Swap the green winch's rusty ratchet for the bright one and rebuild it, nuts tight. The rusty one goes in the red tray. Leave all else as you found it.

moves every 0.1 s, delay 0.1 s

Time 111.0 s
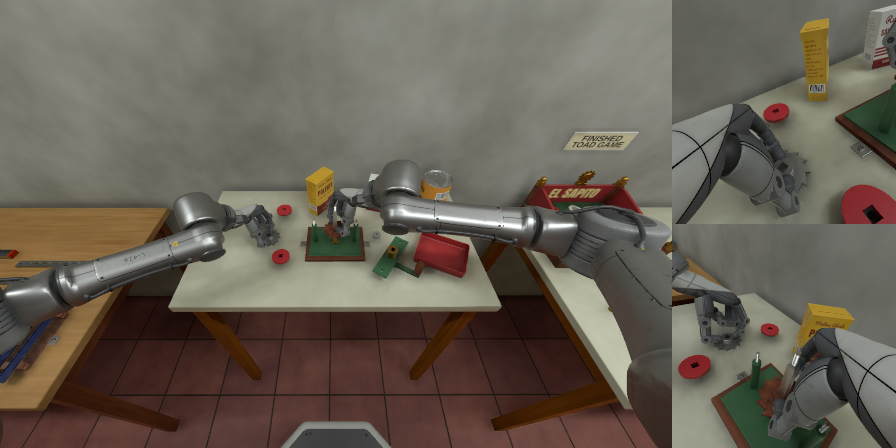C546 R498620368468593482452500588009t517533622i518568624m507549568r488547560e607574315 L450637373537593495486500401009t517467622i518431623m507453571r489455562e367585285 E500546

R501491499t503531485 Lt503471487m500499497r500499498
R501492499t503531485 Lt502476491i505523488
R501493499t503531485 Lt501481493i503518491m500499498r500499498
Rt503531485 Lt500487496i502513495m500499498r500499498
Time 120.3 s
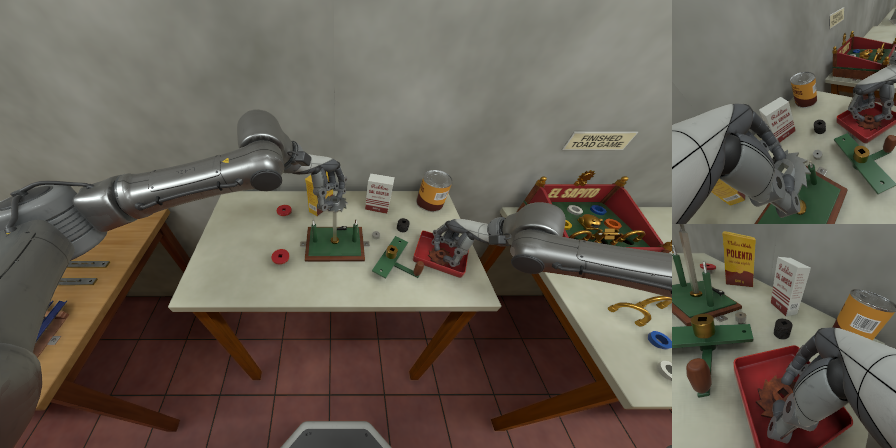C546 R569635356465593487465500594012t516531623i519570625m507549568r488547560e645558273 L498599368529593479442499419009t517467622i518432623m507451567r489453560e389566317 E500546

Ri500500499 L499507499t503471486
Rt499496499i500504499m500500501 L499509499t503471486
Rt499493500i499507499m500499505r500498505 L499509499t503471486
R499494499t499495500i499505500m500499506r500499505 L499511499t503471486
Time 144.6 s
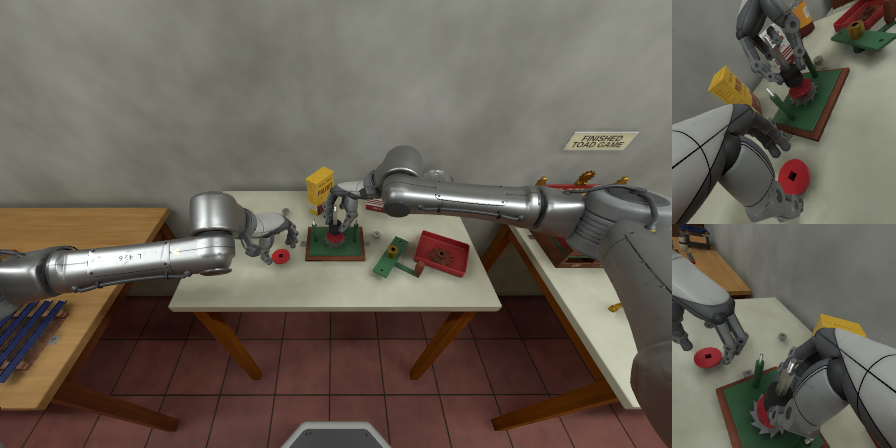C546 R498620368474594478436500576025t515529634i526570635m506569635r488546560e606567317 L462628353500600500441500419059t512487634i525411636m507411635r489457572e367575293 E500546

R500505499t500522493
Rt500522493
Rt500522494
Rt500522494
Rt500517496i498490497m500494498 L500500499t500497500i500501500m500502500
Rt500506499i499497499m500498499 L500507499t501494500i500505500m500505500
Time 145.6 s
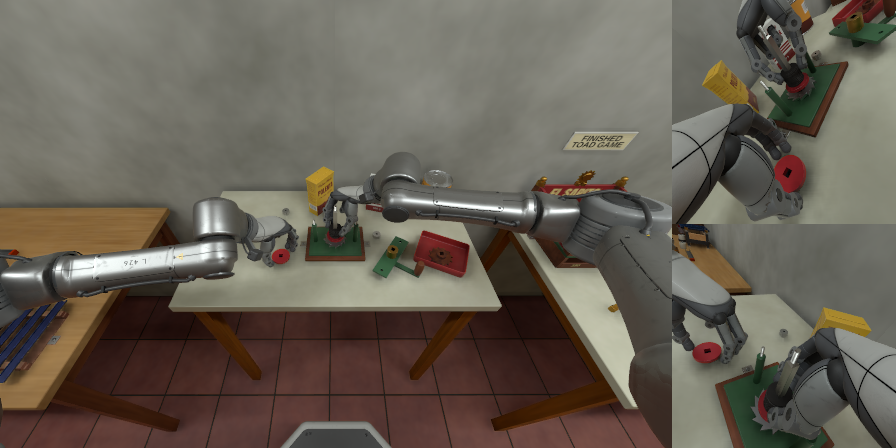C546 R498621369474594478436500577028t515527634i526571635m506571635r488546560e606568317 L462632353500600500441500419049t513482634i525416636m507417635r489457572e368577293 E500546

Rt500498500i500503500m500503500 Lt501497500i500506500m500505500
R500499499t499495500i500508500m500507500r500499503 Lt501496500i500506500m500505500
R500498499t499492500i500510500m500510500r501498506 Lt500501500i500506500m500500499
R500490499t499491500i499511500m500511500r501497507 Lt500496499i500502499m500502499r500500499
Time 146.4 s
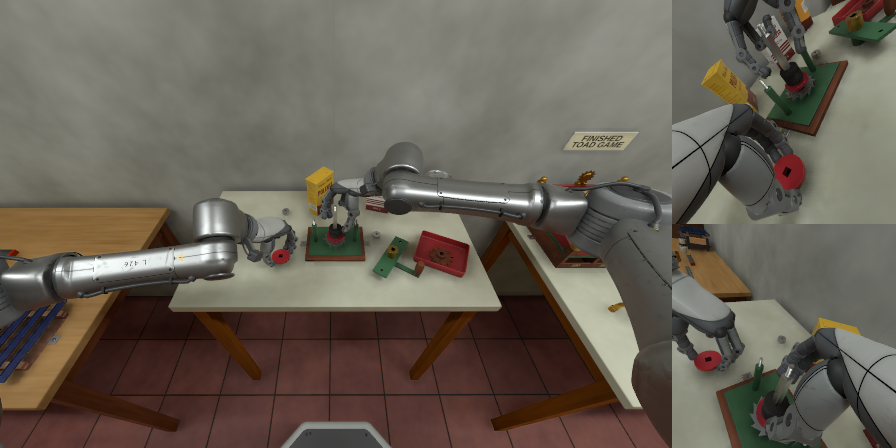C546 R498612369474594478436500577053t513516634i526585635m506585635r490543570e607561318 L462632353500600500441500419039t514478634i526423635m507422635r489457569e368577293 E500546

R505460495505495496500 Lt502478495i498512498r500500497
R516462491506494495500r500500501 Lt502478495m500511497r500500497
R529471486506494496500 Lt501478495r500499497
R538492482506494496500 Lt501478495r500499497
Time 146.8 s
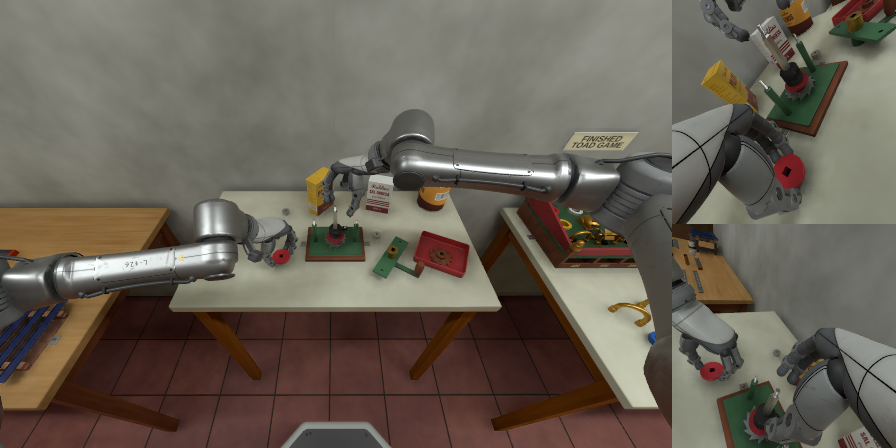C546 R504596366481597484431498572053t513516634i526585635m506585635r489543571e613549316 L462632353500600500441500419039t514478634i526423636m506423635r489457565e368577293 E500546

R541514480506494496500 Lt501478495r500499497
R540529481506494495500 Lt501478495r500499497
R538535482506494495500 Lt501478495
R534537483506494495500 Lt501478495r500499499
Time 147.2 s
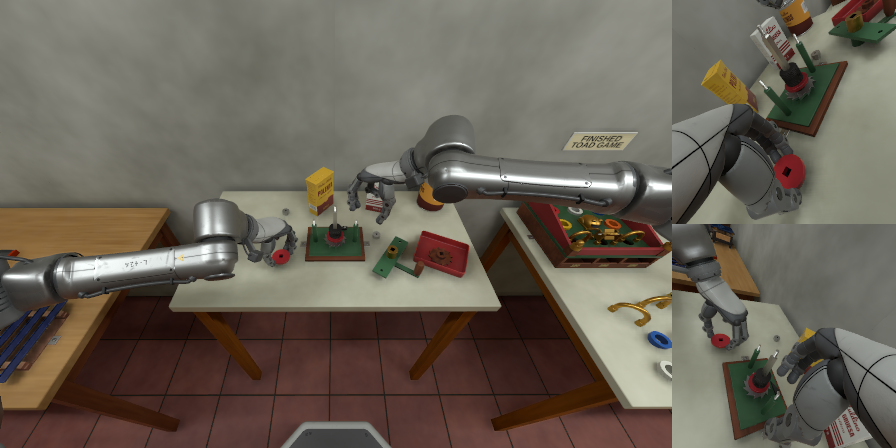C546 R520603359488599492424496565053t513516634i526585635m506585635r490543571e626552304 L462632354500600500441500419039t514478634i526423636m506423635r489455561e368578293 E500546

R531536484506494495500e518510478 Lt501478495r500498499
R524530486505494496500 Lt501478495
R517522490505495496500 Lt501478495
R509512495504497497500 Lt501478495
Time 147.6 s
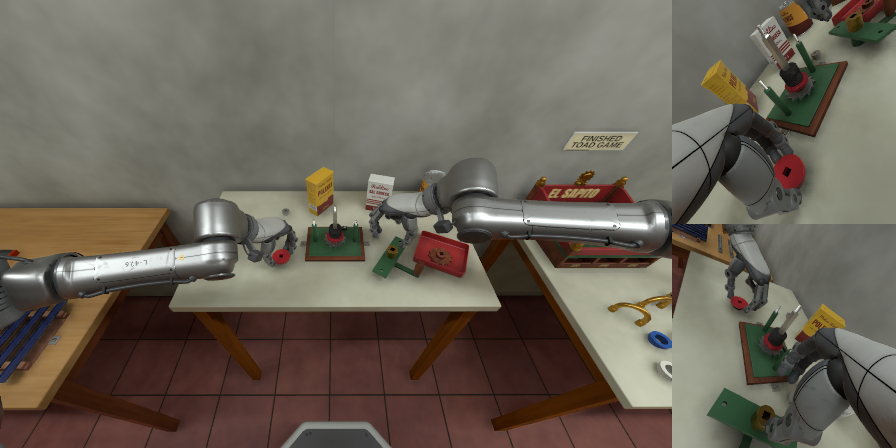C546 R533618353494600500419495558053t513516634i526585635m506585635r490543571e633556296 L462632354500600500441500419039t514478634i526423636m506423635r489453560e368578293 E500546

R502503498 Lt501478495
Lt501478495
R499499499 Lt501478495
Lt501478495
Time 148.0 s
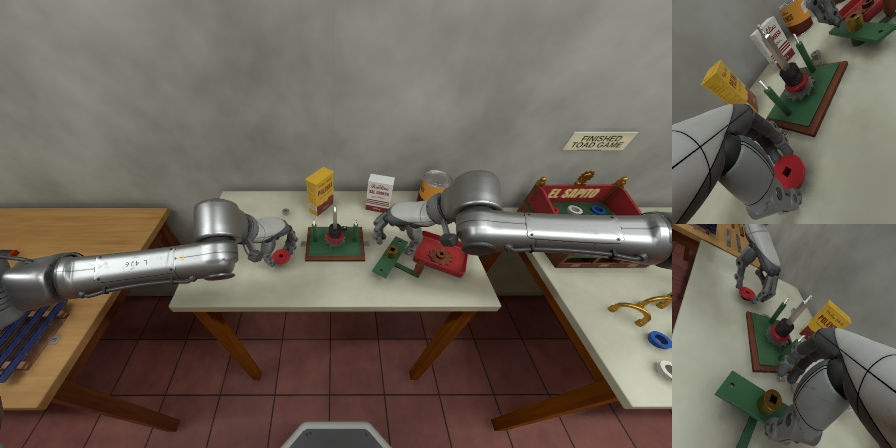C546 R534620353496600503418496557053t513516634i526585635m506585635r490543571e633557295 L462632354500600500441500419039t514478634i526423636m506423635r489453560e368578293 E500546

Lt501478495
Lt501478495
Lt501478495
Lt501478495
Lt501478495
Lt500478495
Lt500478495
R499506499t501504500i500497500m500496500 L500498499t500478495
R499518499500499500500t501505500i500495500m500495500 L500495499t500478495
R500524499t501505500i500495500m500495500 L500492499t500478495
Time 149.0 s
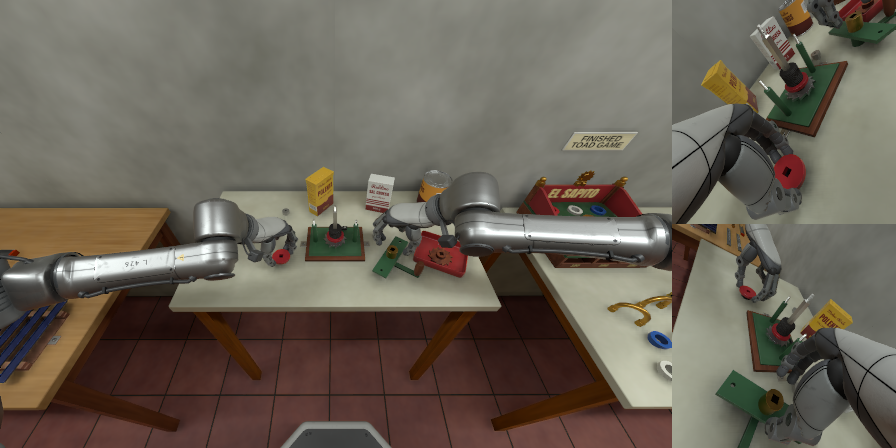C546 R534623353496600502417496556048t513518634i526583635m506582635r490543571e633559295 L462631354500600500441500419039t514478634i526423636m506423635r489453560e368577293 E500546

R500523499500499500500t501504500i500495500m500495500 L500489499t500478495
R500516498t501504500i500495500m500495500 L501481500t500478495
R500508499500500499500t501504500i500495500m500495500 L503469501t500478495
R500501499t501504500i500495500m500495500 L509459502t500478495
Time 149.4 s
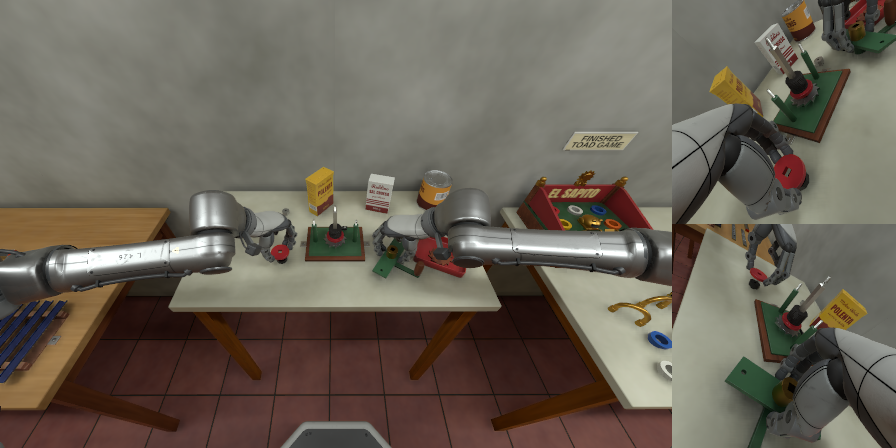C546 R534631353497600502417496556037t514523634i526577635m506576635r490543571e632564295 L463623354500600500441500419039t514478634i526423636m506423635r489453560e367573295 E500546

Rt500499500i500495500m501500500 L516455505501499500500t500478495
Rt500504499i500498499m500498499 L523456508t500478495
Rt501513498i499495499m500494498r500501498 L530460511t500478495
Rt502522495i499492498m500490497r500500497 L535464513500499501500t500478495e530482534
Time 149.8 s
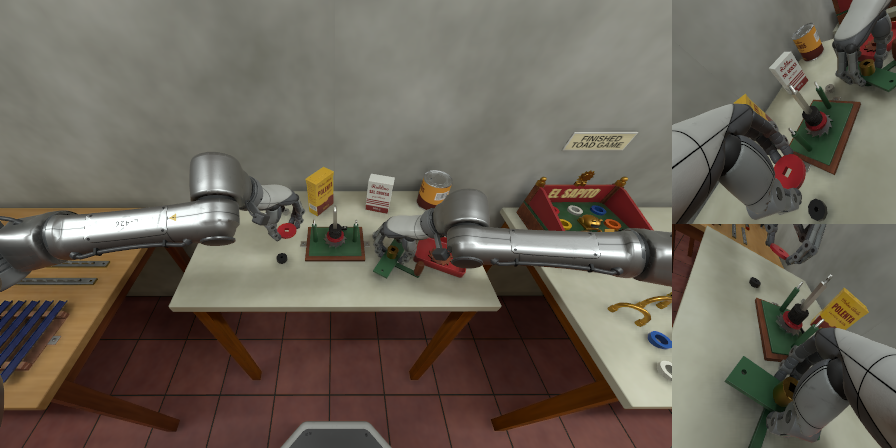C546 R534631353497600502417497556036t514523634i526575635m507575635r490543571e632564295 L472606358500600501442501419039t514478634i526423636m506423635r489453560e374564305 E500546

Rt502524494i499490497m500489496r500500497 L539469514t500478495
Rt502524494i499488497m499488496r500500497 L542475515501499500500t500478495
Rt502523494r500500497 L543482516t500478495
Rt502523494r500500497 L538490514t500478495
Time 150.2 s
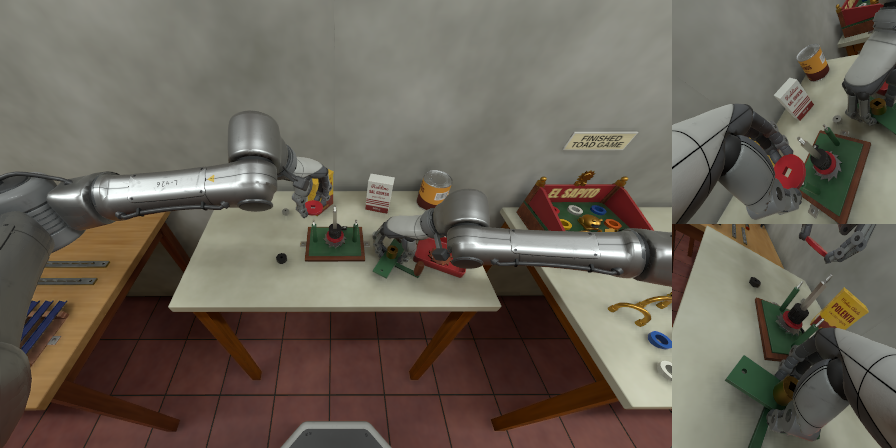C546 R534631353497600502417497556034t514525634i526574635m506575635r490544567e632564295 L490595365499600501443500418039t514478634i526423636m506423635r489453560e391559319 E500546

Rt502524494m500488496r500500497 L528499510501499500500t499478495
Rt502524494r500501497 L516505505t499478495
Rt502524494r500501497 L505508501t499478495
Rt502523493r500501497 L499506499t499478495
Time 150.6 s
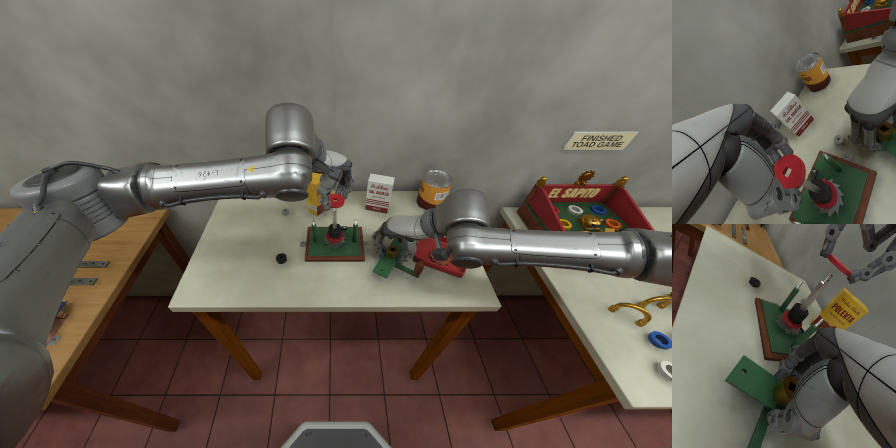C546 R534631353497600502417496556033t514525634i526574635m507575635r489544563e632564295 L498597368498600501444500417039t514478634i526423636m506423635r489453560e399561323 E500546

Rt502523493 L499502499t499478495
Rt502524493r500501498 Lt499478495
Rt502523494r499502499 Lt499478495
Rt502523494 Lt499478495
Rt502523494 Lt499478495
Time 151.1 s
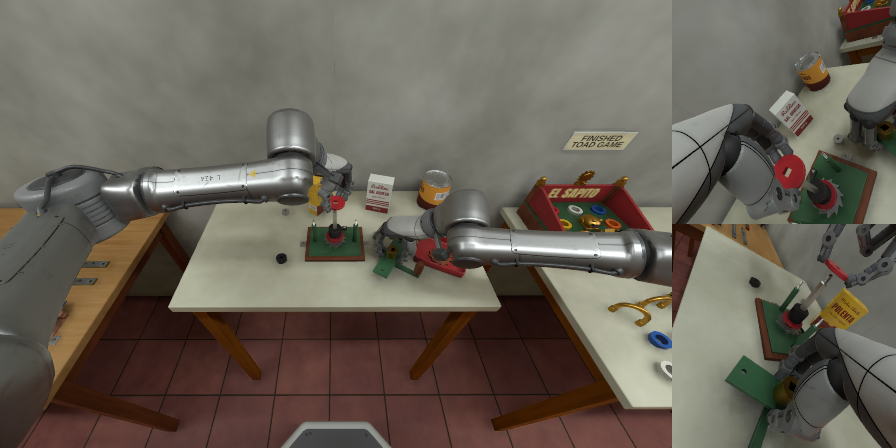C546 R534631353497600502417496556033t514525634i526574635m507575635r489547560e632564295 L498597368499600502444501417039t514478634i526423636m506423635r489453560e399562323 E500546

Rt502523494 Lt499478495
R499498499t502523494 L498499499t499478495
Rt502523494 L497499499t499478495
Rt502523494 Lt499478495
Rt502524494 Lt499478495
Rt502524494 Lt499478495
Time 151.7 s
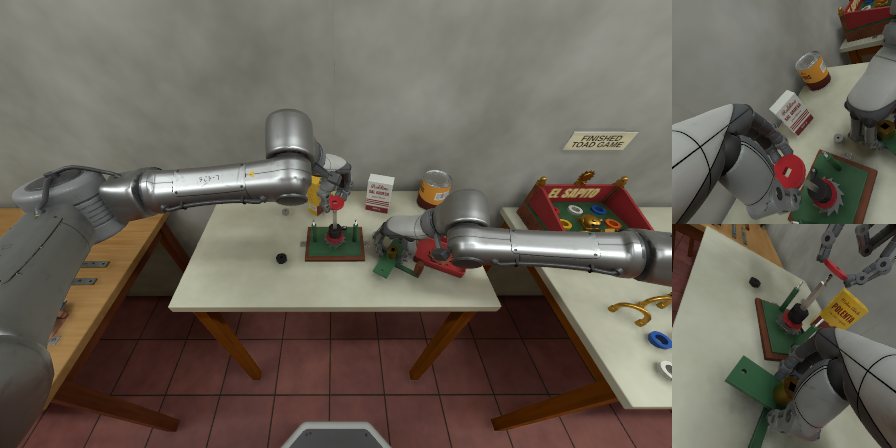C546 R534631353497600502417496556033t514525634i526574635m507574635r489547560e632564295 L498598368499600502444501417039t514478634i526423636m506423635r489453560e398562323 E500546

Rt502524494 Lt499478495
Rt502524494 L499500498t499478495
Rt502524493 L499501498499500499500t499478495
Rt502524493 L500503498t498478495
Rt502524494 L500505499t498478495
R499498499t502524494 L499507499t498478495
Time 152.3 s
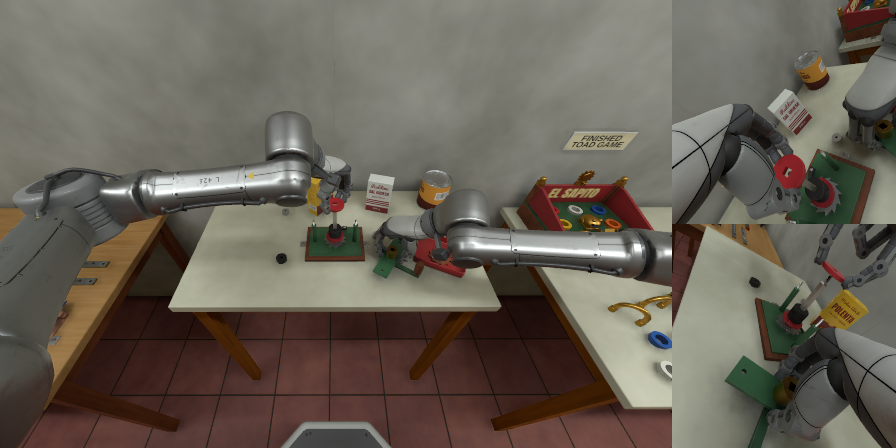C546 R534631353497600502417496556033t514525634i526574635m507574635r489547560e632564295 L498599368500600501444500417039t514478634i526423636m506423635r489453560e398563322 E500546

Rt502524494 L499508499t498478495
Rt502524493 L499508498t498478495
Rt502524493 L499508498t498478495
Rt502524493 L499507499t498478495
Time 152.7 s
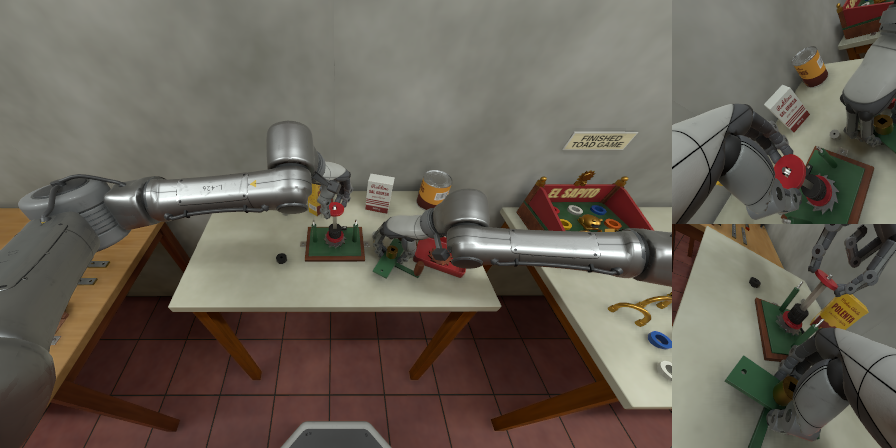C546 R534631353497600502417496556033t514525634i526574635m507574635r489547560e632564295 L498603367500600501444500417039t514478634i526423636m506423635r489453560e398566322 E500546

Rt502524494 L500506499t498478495m501511496
Rt502523494 L500504498t498478495e501501500
Rt502523494 Lt498478495e499499500
Rt502524494 Lt498478495
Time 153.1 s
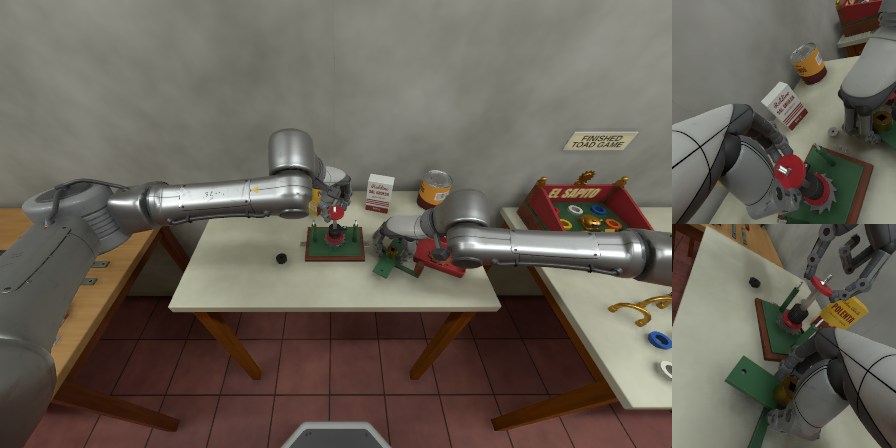C546 R534631353497600502417496556033t514525634i526574635m507574635r489547560e632564295 L498606368500600501444500417039t514478634i526423636m508422635r489453560e398567321 E500546

Rt502524493 Lt498478495
Rt502524493 L499500498t498478495
Rt502524493 L499506498t498478495
Rt502523494 L499514498t498478495
Rt502523494i498488497 L499522498t498478495
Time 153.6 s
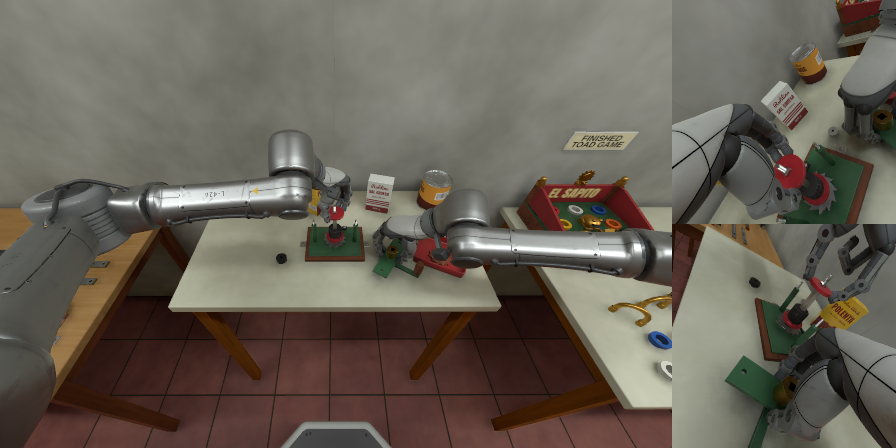C546 R534631353497600502417496556033t514525634i526574635m507575635r489547560e632564295 L498608368500600501444500417039t514478634i526423636m508422635r489453560e398569321 E500546

Rt502523494 L499525498t498478495m499512496
Rt502523494 L499521498t498478495
Rt502523494 L499514498t498478495
Rt502524494 L499507498501500500500t498478495
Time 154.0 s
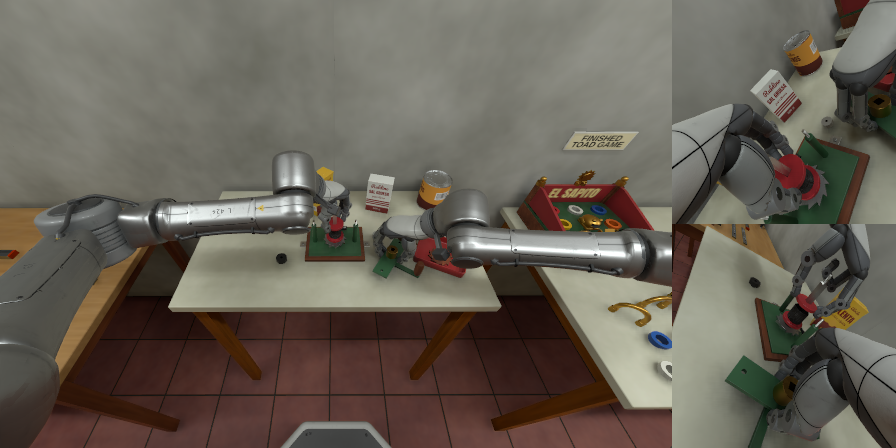C546 R534631353497600502417496556033t514525634i526574635m507575635r489547560e632564295 L497617368500600501444500417039t514478634i526423636m507422635r489453560e398575319 E500546

Rt502523494 Lt498478495
Rt502524494 Lt498478495
Rt502524493 Lt498478495
Rt502524493 Lt498484497i499509498m500509497
Rt502524493 Lt499494499i500503499m500503499
Rt502524494 L500498498t500501500i500499500m500499500
Rt502523494
R499497499t502523494 Lt500501500
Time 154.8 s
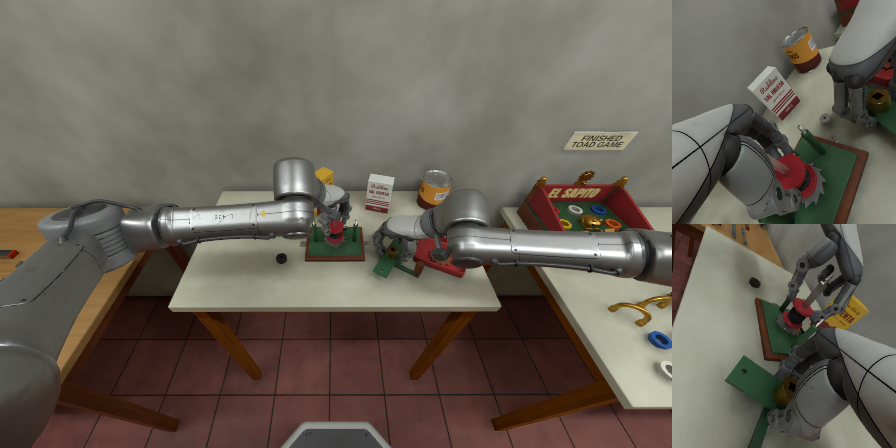C546 R534631353497600502417496556033t514525634i526574635m507574635r489547560e632564295 L498618367500600501444501417043t514480634i526421636m507420635r489453560e398575319 E500546

R499495499t502524493 L499499499t500501500i500499500m500499500
R499492499t502524493 Lt500503500i500497500m500498500
R499488498t502524493 Lt499506500i500491500m500493500r500501503
R498485499500501500500t502524494 L499497499t499505500i500493500r500503506
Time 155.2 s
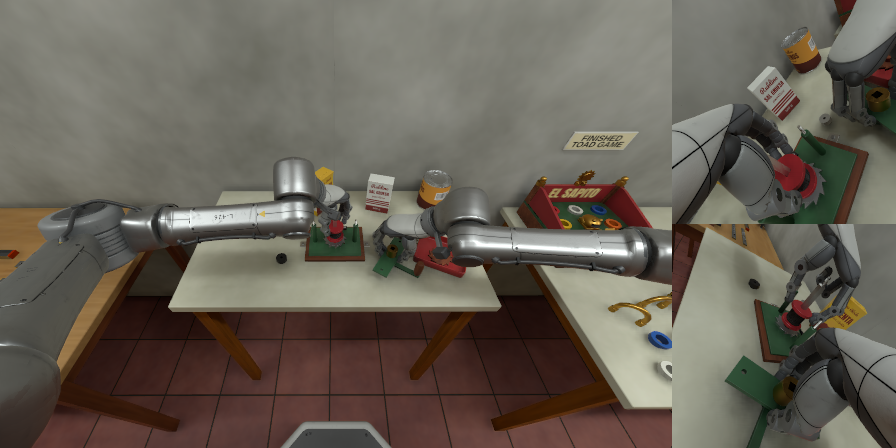C546 R534628353497600502417496556033t514525634i526574635m507575635r489547560e632562295 L498618367500600501444501417049t513482634i526417636m507417635r489453561e398575319 E500546

R494478502500508500500t502523494 L499492499t500502500m500496500r500503507
R488472504500515500500t502523494 L499485499r500502507
R480468506500518500500t502524493 L499479499r500500505e500485505
R475466509500518499500t502524493 L498475500i500501500r500500503e499481506
